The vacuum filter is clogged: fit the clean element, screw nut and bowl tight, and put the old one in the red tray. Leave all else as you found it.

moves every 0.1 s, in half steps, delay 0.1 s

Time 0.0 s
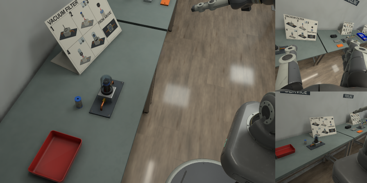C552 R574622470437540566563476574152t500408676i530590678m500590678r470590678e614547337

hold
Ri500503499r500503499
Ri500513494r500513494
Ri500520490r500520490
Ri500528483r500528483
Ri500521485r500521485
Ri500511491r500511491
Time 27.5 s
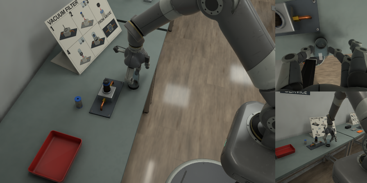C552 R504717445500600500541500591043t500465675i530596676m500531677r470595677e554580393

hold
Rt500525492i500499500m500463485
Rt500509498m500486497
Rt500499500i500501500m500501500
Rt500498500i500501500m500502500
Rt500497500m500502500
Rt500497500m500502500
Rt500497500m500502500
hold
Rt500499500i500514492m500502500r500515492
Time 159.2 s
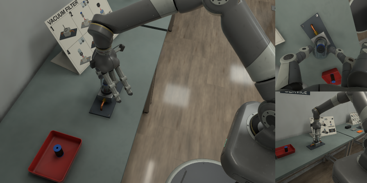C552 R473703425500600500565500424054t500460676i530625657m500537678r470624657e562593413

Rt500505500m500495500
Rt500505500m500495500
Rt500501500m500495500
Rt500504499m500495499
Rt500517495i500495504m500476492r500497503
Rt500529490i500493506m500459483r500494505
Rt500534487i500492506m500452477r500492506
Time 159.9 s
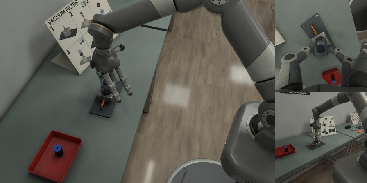C552 R473703425500600500565500424045t500464676i530623658m500532678r470624657e562593413

R500498500500502500500i500492506r500492506
R500498500500534500500t500534487i500492506r500492506
R500498500500574500500i500492505r500492505
R500498500500594500500i500492505r500492505
R498498499502600501500t500533488i500492505m500452477r500492505e493488484
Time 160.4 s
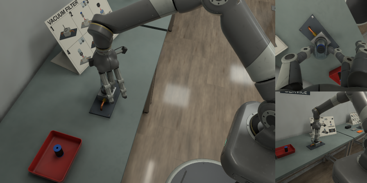C552 R473703425500600499542499409043t500465675i530611668m500531677r470612667e561592412

R498498499501602498500i500492505r500493504
R498498499500602500500i500492505r500493504
R498498499500602500500i500493503r500493504
R500498500500602500500
R498498499500604500500i500497501r500494503
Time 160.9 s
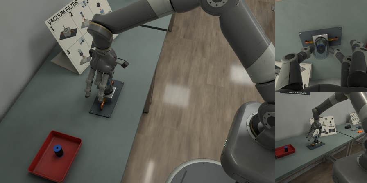C552 R473704425500600500448500414043t500465675i530599675m500531677r470601673e558589407

R498498499503602499500i500498501e490490481
R500498500500602500500
R499498502500602500500
R499498502500602500500
R500498500500602500500
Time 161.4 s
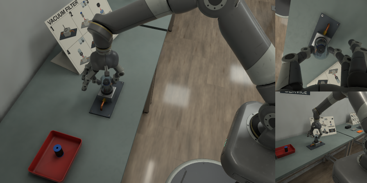C552 R472704426500600499400500497043t500465675i530595676m500531677r470595676e555587402

R500498500500602500500
R499498502501602498500
R499498502501602498500
R499498502500602500500
R500498500500602500500e491494479
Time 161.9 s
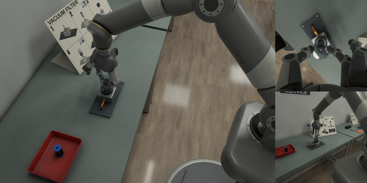C552 R473704426500600500442500581043t500465675i530595676m500531677r470595676e551584394

R500498500500602500500
R500498500500602500500
R500498500500602500500
R500498500500602500500
R500498500500602500500
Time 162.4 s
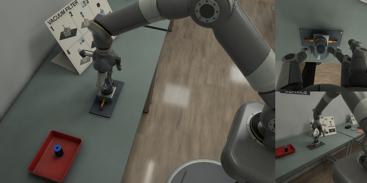C552 R473704426500600500535500594043t500465675i530595676m500531677r470595676e548583387

R500498500500602500500
R500498500500602500500e488500477
R500498500500590500500
R502498501500576500500
R502498501500560500500
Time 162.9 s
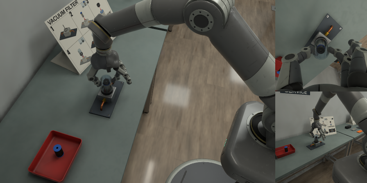C552 R473704425500600500596500526043t500465675i530595676m500531677r470595676e544583380

R502498501500546500500
R500498500500532500500
hold
hold
Rt500530490m500456480
